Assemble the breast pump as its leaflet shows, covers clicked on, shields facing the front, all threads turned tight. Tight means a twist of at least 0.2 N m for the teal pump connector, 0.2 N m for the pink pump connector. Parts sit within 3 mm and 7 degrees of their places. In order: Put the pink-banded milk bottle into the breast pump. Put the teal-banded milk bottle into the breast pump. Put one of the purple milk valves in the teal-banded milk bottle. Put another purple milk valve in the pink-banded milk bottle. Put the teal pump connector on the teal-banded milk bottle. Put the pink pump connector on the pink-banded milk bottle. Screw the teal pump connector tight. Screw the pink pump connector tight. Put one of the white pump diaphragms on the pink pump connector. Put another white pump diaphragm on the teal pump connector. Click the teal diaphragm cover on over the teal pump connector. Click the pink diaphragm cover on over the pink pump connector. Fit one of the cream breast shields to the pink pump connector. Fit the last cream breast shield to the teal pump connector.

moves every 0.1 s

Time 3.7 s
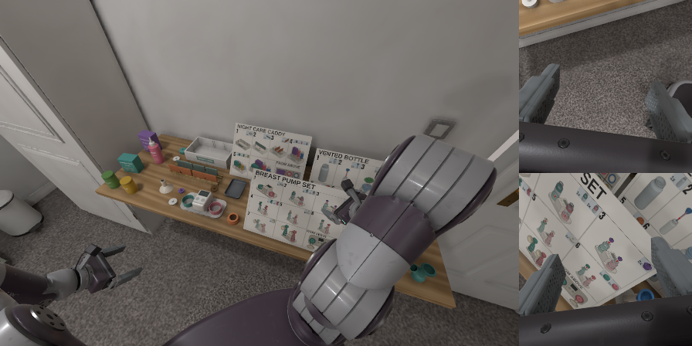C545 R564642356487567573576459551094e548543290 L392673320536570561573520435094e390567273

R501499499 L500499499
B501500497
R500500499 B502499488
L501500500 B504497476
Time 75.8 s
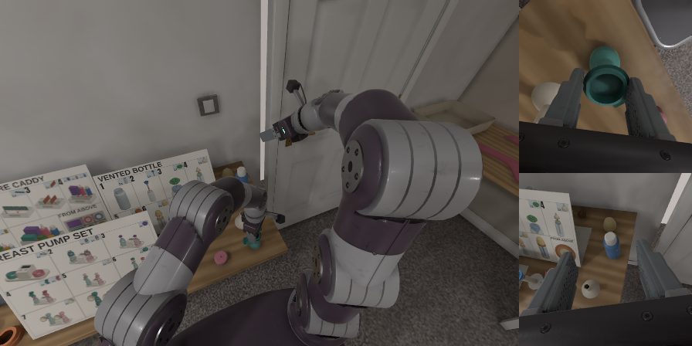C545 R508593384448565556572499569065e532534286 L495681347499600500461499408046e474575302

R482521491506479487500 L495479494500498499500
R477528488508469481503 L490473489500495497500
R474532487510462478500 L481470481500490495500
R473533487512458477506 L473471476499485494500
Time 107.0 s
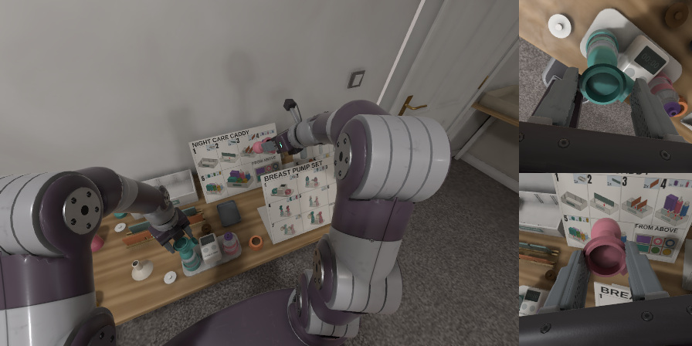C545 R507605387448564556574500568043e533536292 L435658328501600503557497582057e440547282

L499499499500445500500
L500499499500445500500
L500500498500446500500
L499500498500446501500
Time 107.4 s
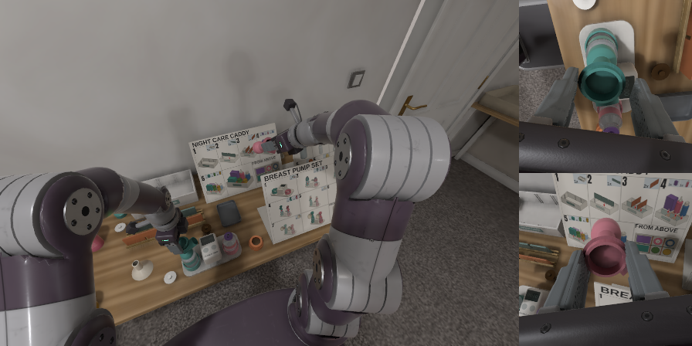C545 R507605387448564556574500568043e533536293 L435658328499600503480497598057e440547281

L499499499500445501500
L500499499500445500500
L500500498500445500500
L499500498500446500500
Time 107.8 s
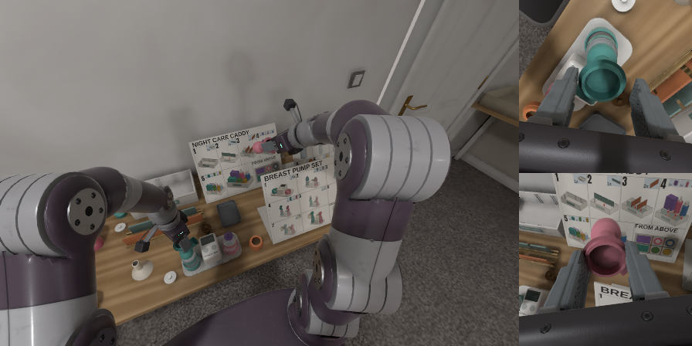C545 R507605387448564556574500568043e533536293 L435658328497600501415497552057e441547282

L500499498500451500500
L500499499500460500460
L500499499500477500460
L500499499500492500460
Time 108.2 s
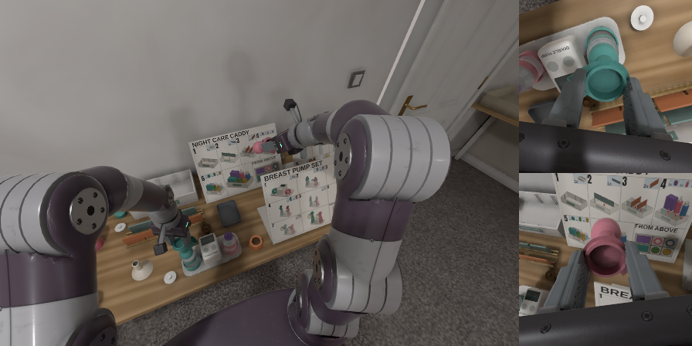C545 R507605387448564556574500568043e533536292 L435658327497600500400497507042e441548282

L500499498500499500490
L500500498500502500490
L500501499500512500490
L500503499500523500500
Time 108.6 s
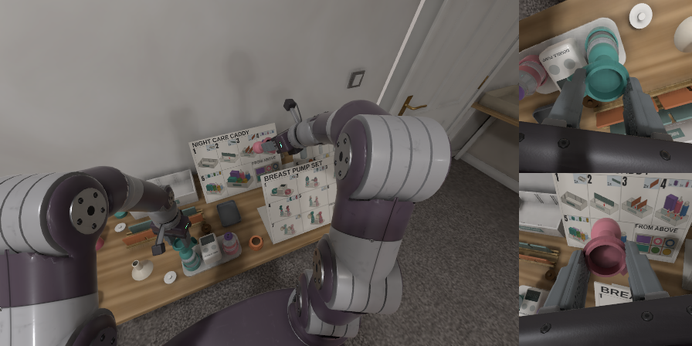C545 R507605387448564556574500568043e533536293 L435658328497600500402497518042e441548282

L499504499500531500500
L499506499500536500500
L499507499500538500500
L499508499500539500500
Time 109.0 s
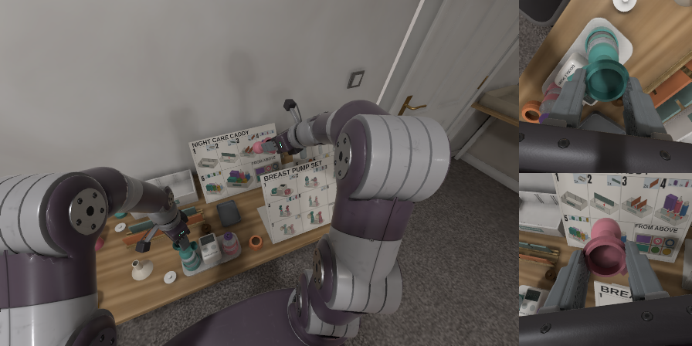C545 R507605387448564556574500568043e533536293 L434658328497600502424496565042e440548283

L498509499500535500500
L498510499500528500500
L498510499500516500500
L498510499500506500500
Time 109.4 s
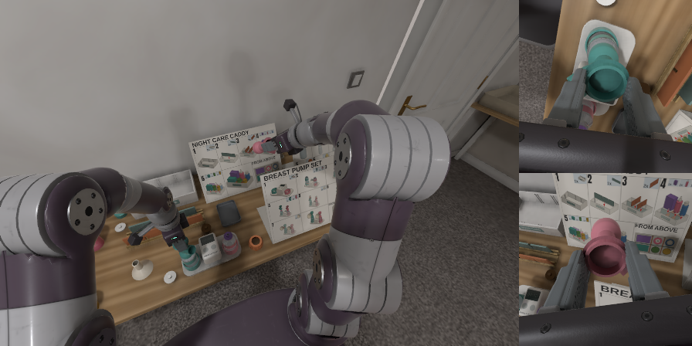C545 R507605387448564556574500568043e532536293 L434658328498600503450496586042e440548283

hold
hold
L498510499500501500500
L498510499500505500500
L498511500500510500500
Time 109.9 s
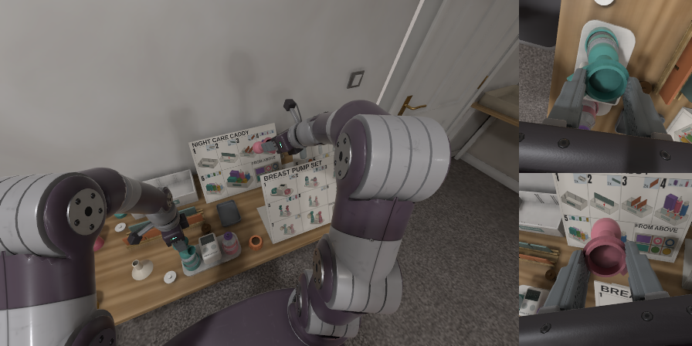C545 R507605387448564556574500568043e532536293 L434658328498600503454496589042e440548283

L498511500500514500500
L498510499500517500500
L498510499500518500500
L498511500500518500500
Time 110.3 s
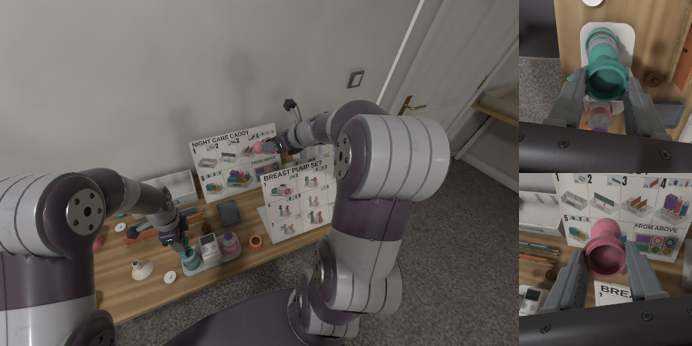C545 R507605387448564556574500568043e533536293 L435658328499600503477496597042e440548283

L498511500500518500500
L498510500500518500500
L498510500500518500500
L498510500500518500500
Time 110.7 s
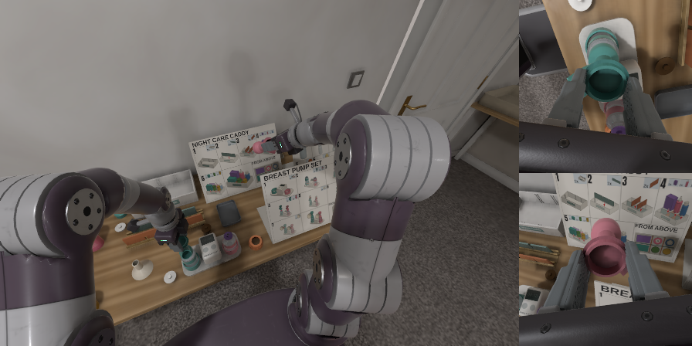C545 R507605387448564556574500568043e533536293 L435658328500600503503497600042e439548283

L498510500500518500500
L498511500500518500500
L498500501500499500500
hold
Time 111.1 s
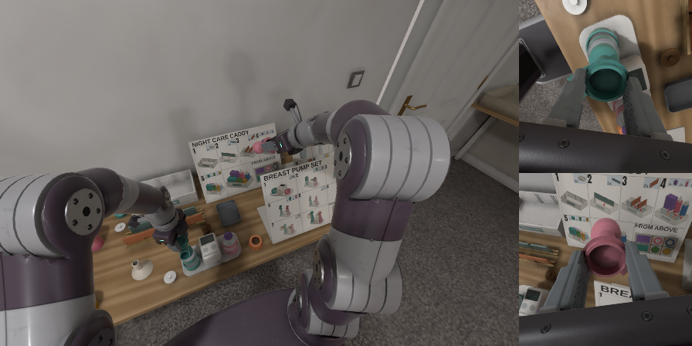C545 R507605387448564556574500568043e533536293 L435658328500600503511497599042e440547282

hold
hold
hold
hold
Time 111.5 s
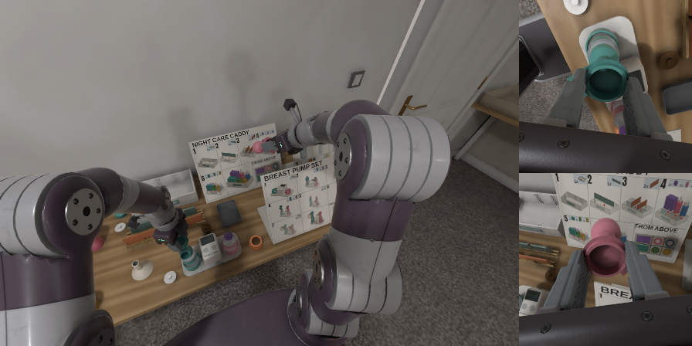C545 R507605387448564556574500568043e533536293 L435658328500600502510498599042e440548282

L499500499502499501500
L499500499502493501500
L499500499501487501500
L499500499501490500500
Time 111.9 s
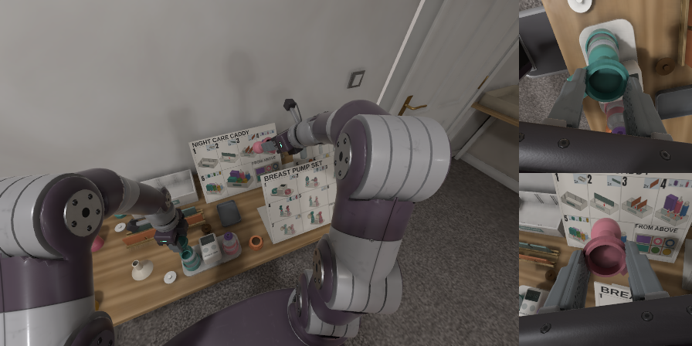C545 R507605387448564556574500568043e533536293 L435658327499600503499497600042e440547281

hold
hold
L500500500
L500500500500500500516
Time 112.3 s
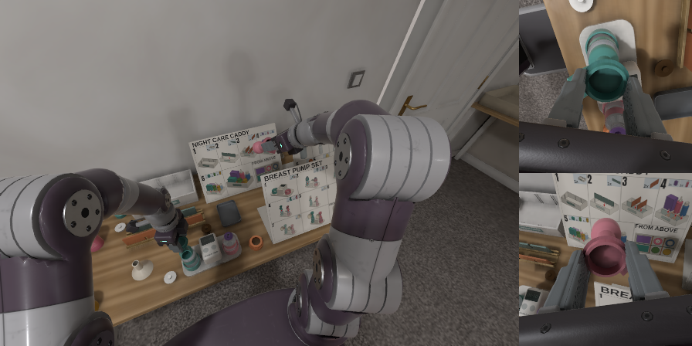C545 R507605387448564556574500568043e533536293 L435658327499600503497497600043e440547281

hold
hold
hold
L500499498
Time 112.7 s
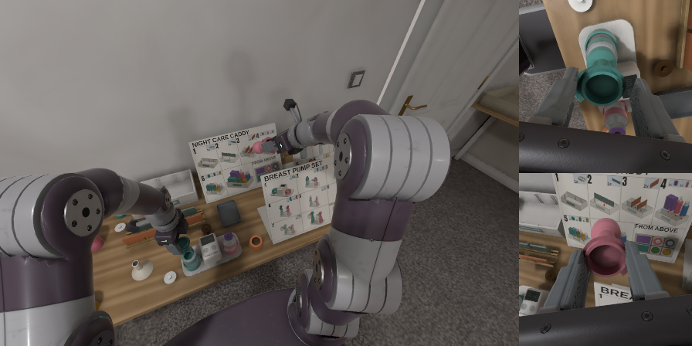C545 R507605387448564556574500568043e533536292 L435658327499600503497497600058e440547281

L500496498
L499492498501500500500
L499486498
L500480498
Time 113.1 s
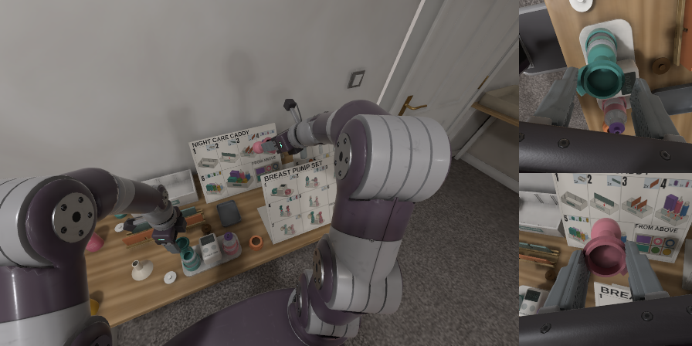C545 R507605387448564556574500568043e533536292 L434654327499600504497496600058e440546279

L501475498
L500472498
L500478498
L500485498
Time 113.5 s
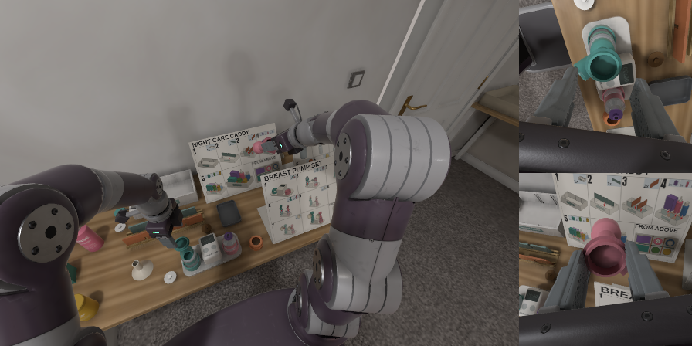C545 R507605387448564556574500568043e533536293 L435644327499600504497496600058e441542272

L500492498
hold
hold
hold
L500506499
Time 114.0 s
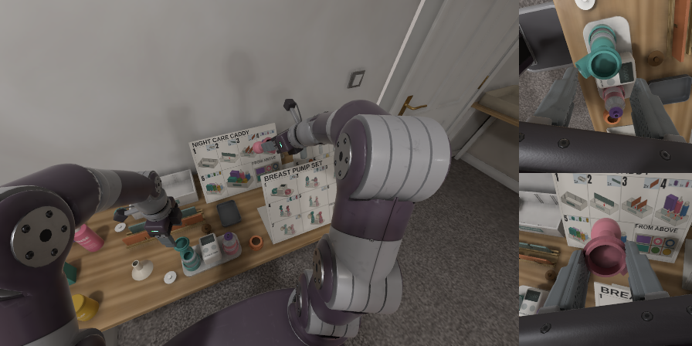C545 R507605387448564556574500568043e533536293 L435643327499600504497496600058e441541271

L500514499499500500500
L500522499498500500500
L501527499498500500500
L501524499
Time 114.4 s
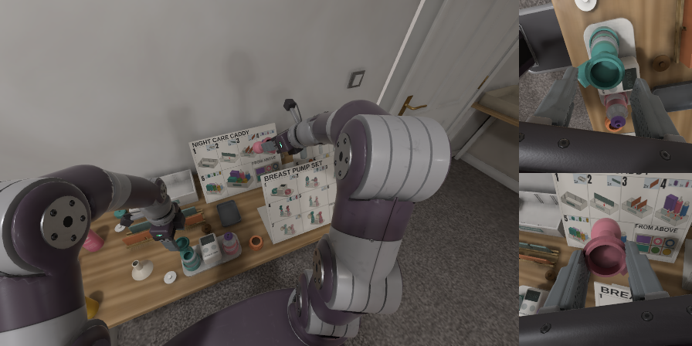C545 R507605387448564556574500568043e533536293 L435651327499600501497499600058e441545277

L500519499499500500500
L499512498
L500506498
L500502498
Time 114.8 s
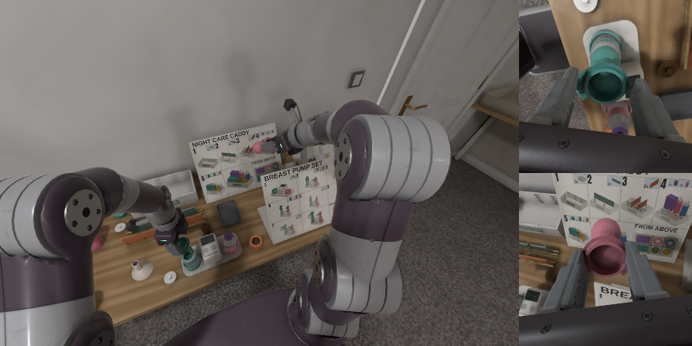C545 R508605387448564556574500568043e533536292 L435658327499600500497500600058e440547281

L500500499
hold
L500499499501500500460
L500499499501500500460
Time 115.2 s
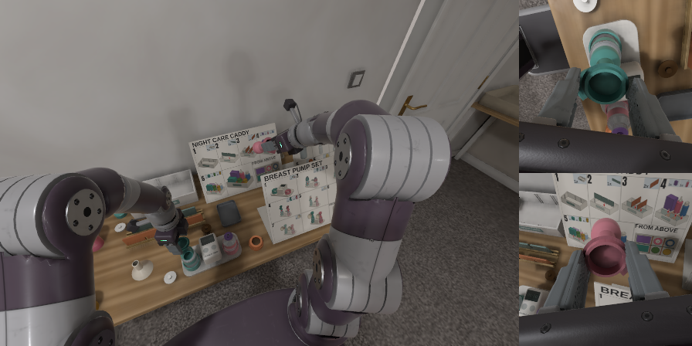C545 R507605387448564556574500568043e533536293 L435658327499600501497499600042e440547281

L500499499500500500460
L500499499500500500490
L500499499500500500490
L500499499500500500490
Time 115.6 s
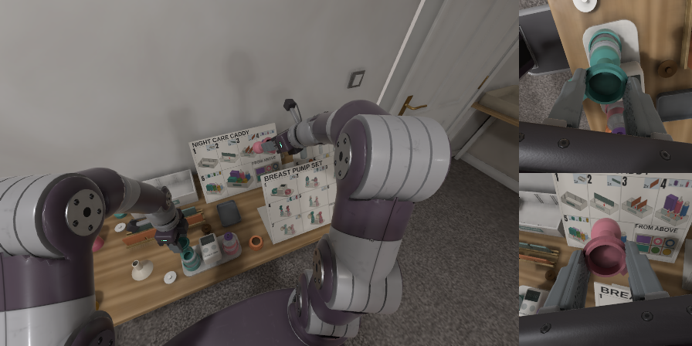C545 R507605387448564556574500568043e533536292 L435658327499600501497499600042e440548281

hold
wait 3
L499499499500505500500
L499499499500509500500
L500499499500512500500
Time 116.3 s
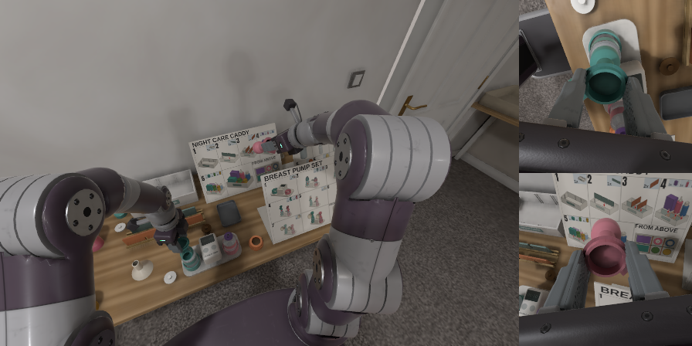C545 R507605387448564556574500568043e533536292 L435658327499600501504499600042e440548282

L500499498500513500500
L500499498500512500500
L500499499500510500500
L500499499500506500500
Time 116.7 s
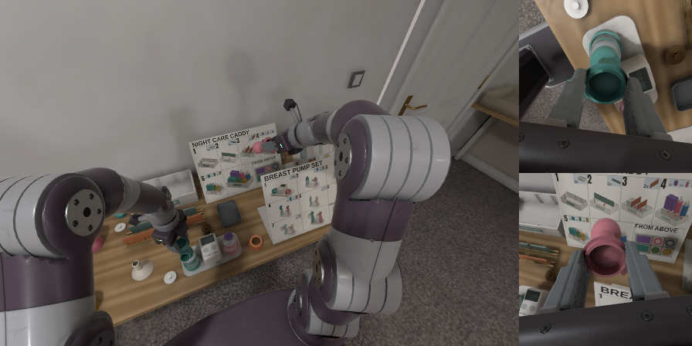C545 R507605387448564556574500568043e533536292 L435658327499600500522500598042e440548282

hold
hold
L500499499500500500516
hold
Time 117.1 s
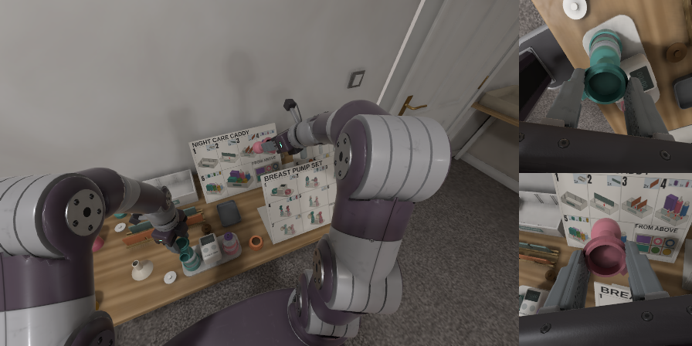C545 R507605387448564556574500568043e533536292 L435658327499600501523500597057e440548282

L500500499
hold
L499499499
L500496498
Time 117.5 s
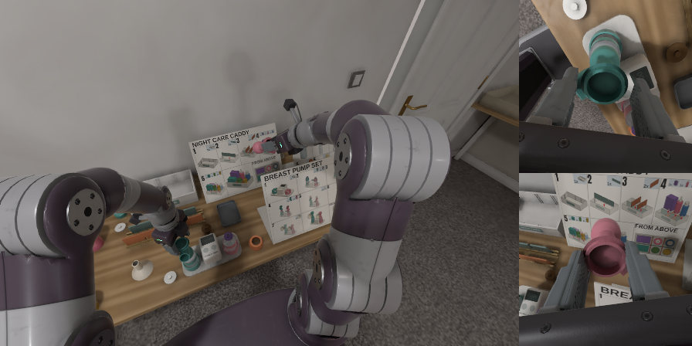C545 R507605387448564556574500568043e533536293 L435658327499600500523500597058e440548282

L500492498
L500485498
L500479499
L500474499
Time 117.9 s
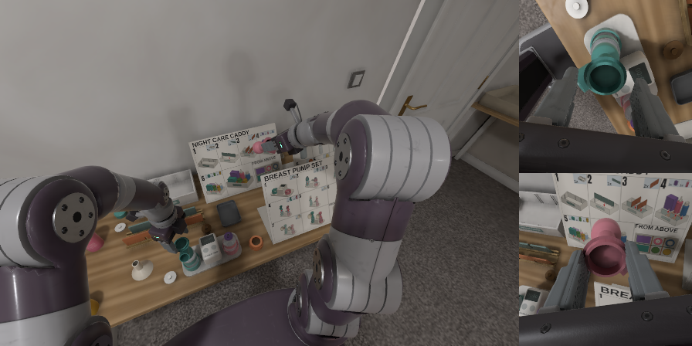C545 R507605387448564556574500568043e533536292 L435652327499600501523500597058e441545278

L500473499
L500478499
L500484499
L500492499
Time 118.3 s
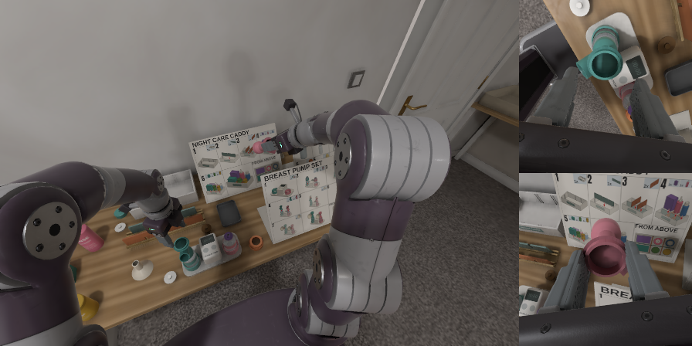C545 R507605387448564556574500568043e533536293 L435643327499600501523500597058e441542273

hold
hold
L500499498
R499499498501499499500 L500499498
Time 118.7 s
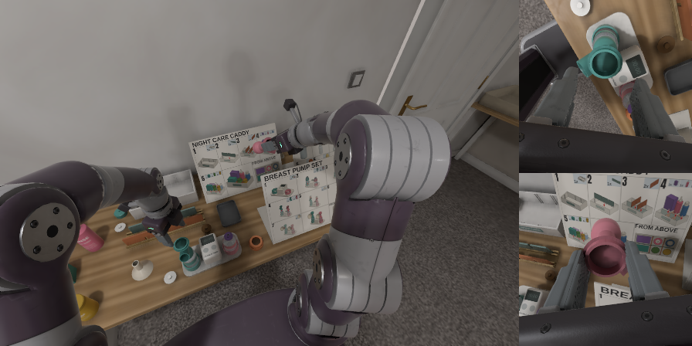C545 R507605387448564556574500568043e533536293 L435642327499600500523500597058e441542272

R497501496502495496500
R494504495505489492500
R490507493509479485500
R487509491513470479500
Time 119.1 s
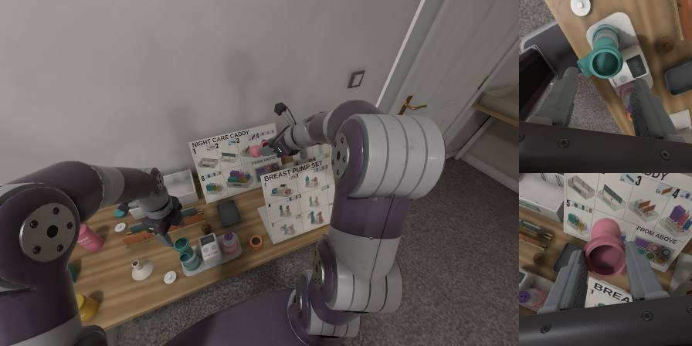C545 R504608385447568551554481582043e533537294 L435642327499600500523500597058e441542273

R487509490516464476500
R488509489518461475500
R488509489519459476500
R489510489519457476500
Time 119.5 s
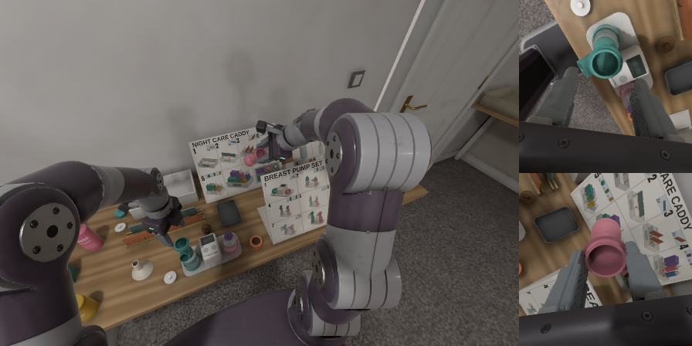C545 R499613381446575538489449585043e532538296 L435642327499600500523500597058e441542273

R489509489518457478500
R490509489518457479500
R490510488518456480500
R490510488518455481500
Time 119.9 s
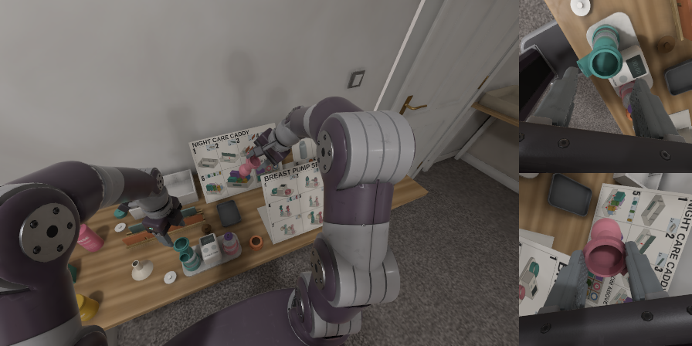C545 R495617376450583525428444541043e530539299 L435642327499600500523500597058e441542272

R491509488518455483500
R491509488517454484500
R492510489517454485500
R492510489517453486500
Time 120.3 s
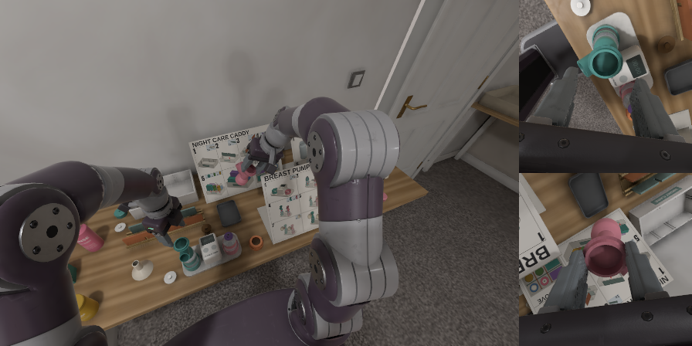C545 R491622372456589514413462469043e528540302 L435642327499600500523500597058e441542272

R493510488515453487500
R493509488515453488500
R493510488515451489500
R494510488514451489500
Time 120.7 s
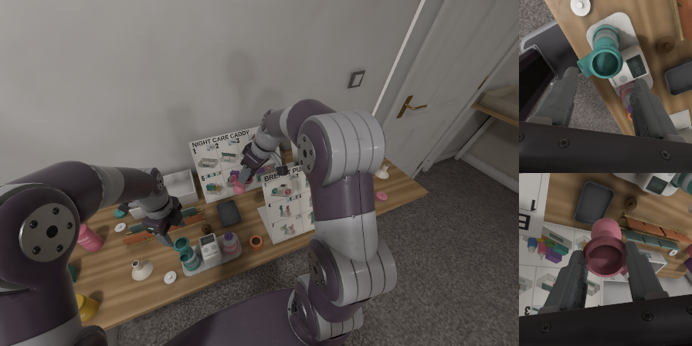C545 R488627367464593505454487412043e525542304 L435642326499600500523500597058e441542272

R495510488513451490500
R495510488513451491500
R495510488512451491500
R496510488511450491500
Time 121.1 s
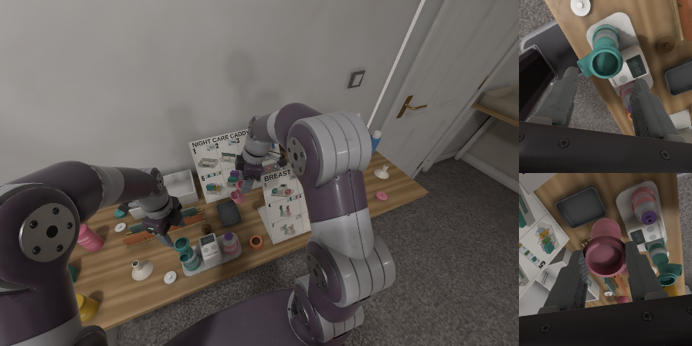C545 R486631362475597500525506403043e522543305 L435642326499600500523500597058e441542272

R496510488510450492500
R496510488509449493500
R497510488508449493500
R498510489507450493500
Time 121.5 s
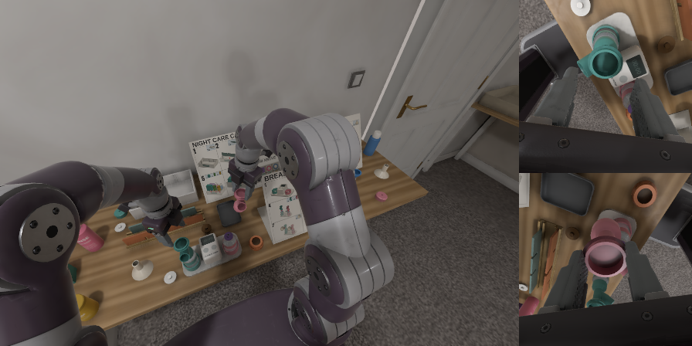C545 R485636358486599498585510449043e519544305 L435642326499600500523500597058e441542272

R498511489506449493500
R497511489505450493500
R497513488505454493500
R497514488504461495500
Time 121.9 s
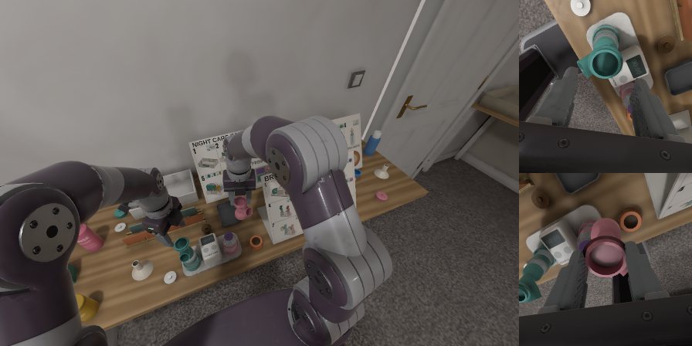C545 R484642353498600499598502518043e515545305 L435642326499600500523500597058e441542272

R498512489502474497500
R499509491501486498500
R499505495500494499500
hold
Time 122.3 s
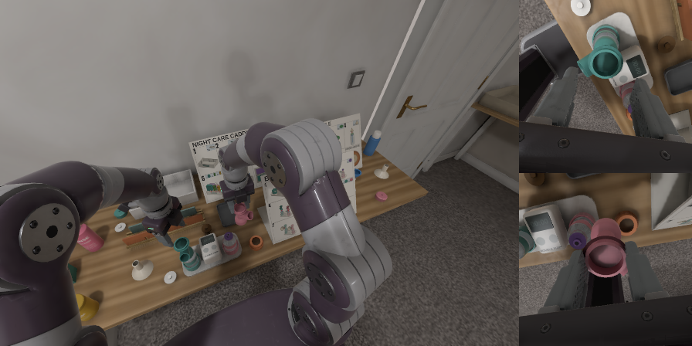C545 R483646351500600500593500538043e513546304 L435642327499600500523500597058e441542273

hold
hold
R496501494
R490504488
R483507482
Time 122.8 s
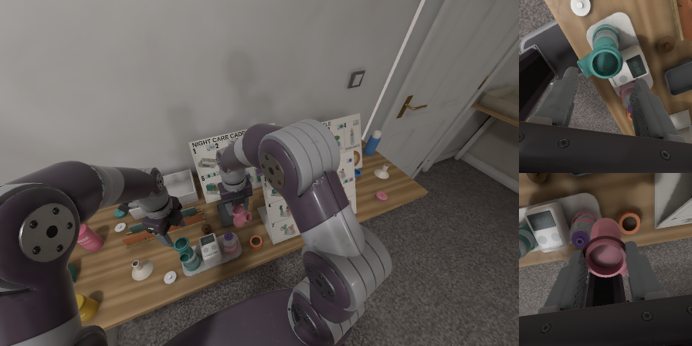C545 R481647349500600500593500537043e512546304 L435642326499600500523500597058e441542272

R478510478
R479512479500499501500
R483513483
R491511490500500501500
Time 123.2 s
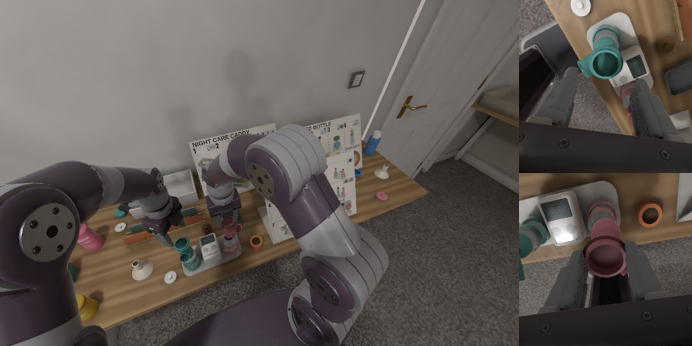C545 R473652341500600500592500538043e508548302 L435642327499600500523500597058e442542273

R497509496
R500505498
hold
hold
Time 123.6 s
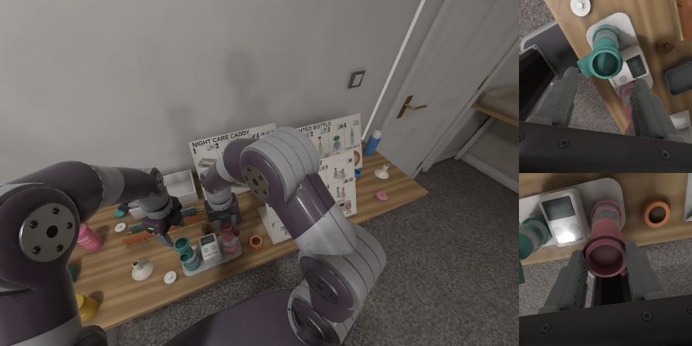C545 R472655340500600500593500538043e506549303 L435642326499600500523500597058e441542272

hold
R501500500
R501501501
R501503501
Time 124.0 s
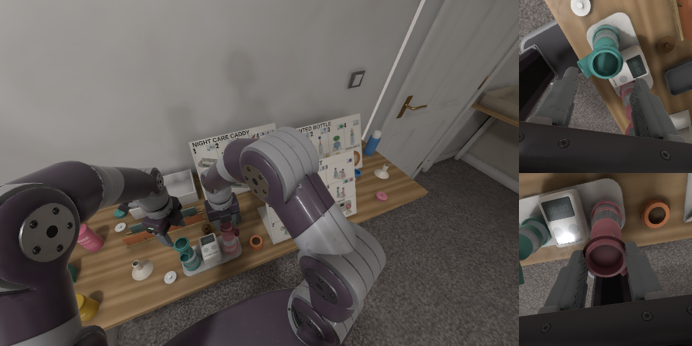C545 R472655340500600500593500538043e506549303 L435642327499600500523500597058e441542272

R501505500
R501506500
R500505499
R500503499
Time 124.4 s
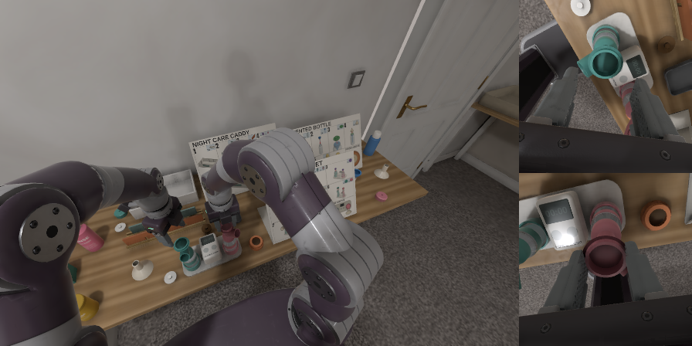C545 R472657341500600500593500538043e505550304 L435642327499600500523500597058e441542273

hold
hold
R501502498500516501500
R501502498499534501500
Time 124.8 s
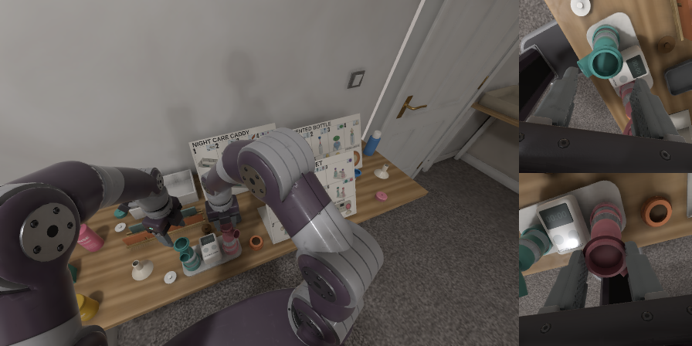C545 R472657341500600501597500523043e505550304 L435642327499600500523500597058e441542273

R501502498499546501500
R500502498499553502500
R500502498499556502500
R500502499499557502500
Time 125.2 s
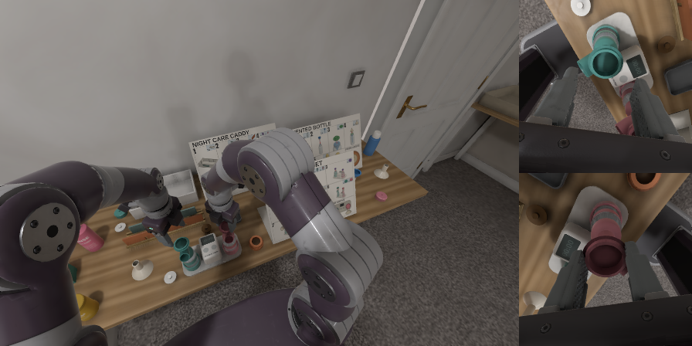C545 R472657341500600500585500447043e505550305 L435642327499600500523500597058e441542273

R500502499500557502500
R500502499500556502500
R500502499500557502500
R500502500500558502500
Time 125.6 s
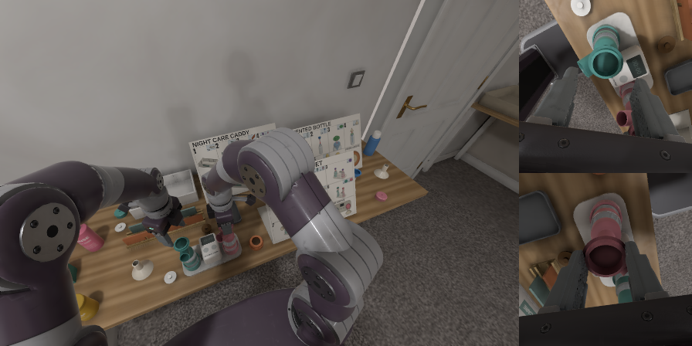C545 R472657340500600500517500402043e505550305 L435642327499600500523500597058e441542273

R500502500500557501500
R500502500500557501500
R500502499500557501500
R501502499500557501500
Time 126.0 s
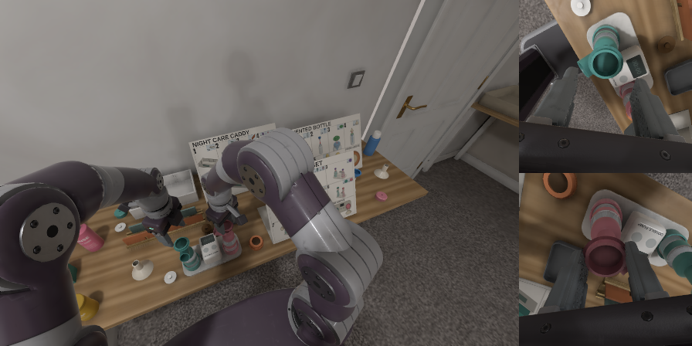C545 R472658341500600501438501421043e505550305 L435642327499600500523500597058e441542273

R501502499499557501500
R501502499499557502500
R500502499499556502500
R500502499499557502500
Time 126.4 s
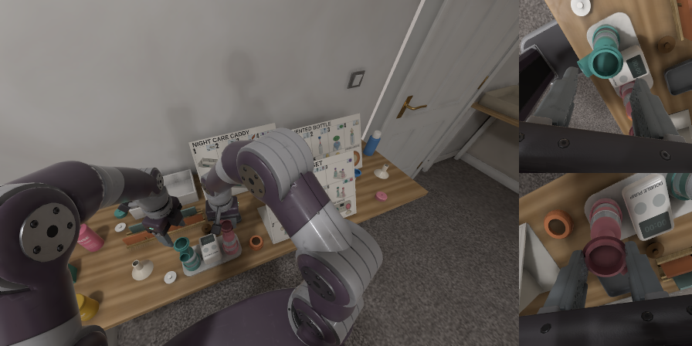C545 R472658341501600501400501493043e505550305 L435642327499600500523500597058e441542273

R500502499499557502500
R500502498499557502500
R500502498500557502500
R500502499500558502500
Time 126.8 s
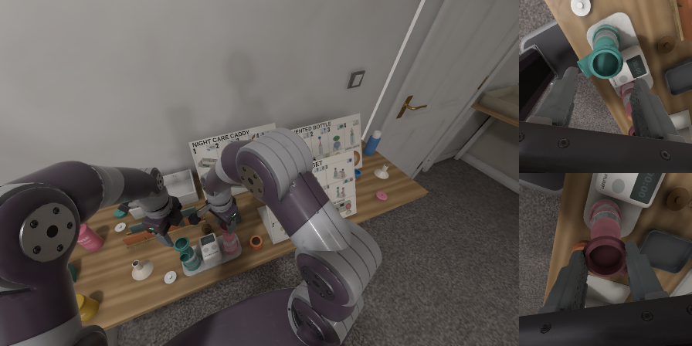C545 R472658340501600500429501570043e505550305 L435642327499600500523500597058e441542273

R500502499500558502500
R500502499500557502500
R501502499500556502500
R501502500500555501500
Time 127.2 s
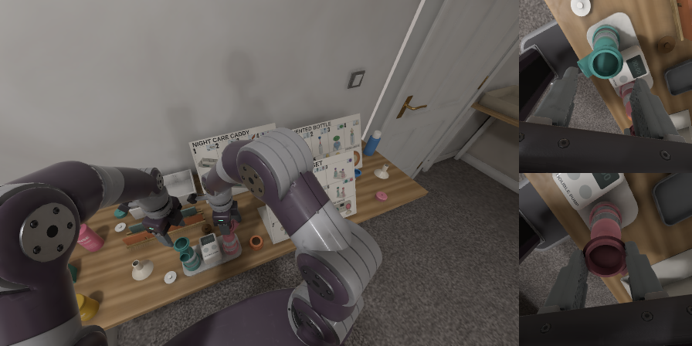C545 R472658341500600500504500600043e505550305 L435642327499600500523500597058e441542273

R501502499500550501500
R501502499500542501500
R501502498500525500500
hold
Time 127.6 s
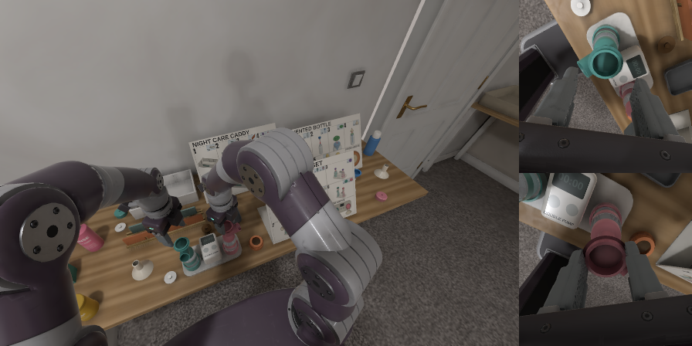C545 R472658341500600500551500586043e505550305 L435642327499600500523500597058e441542273

hold
hold
R502500499
R502499499500500500516
R501498499
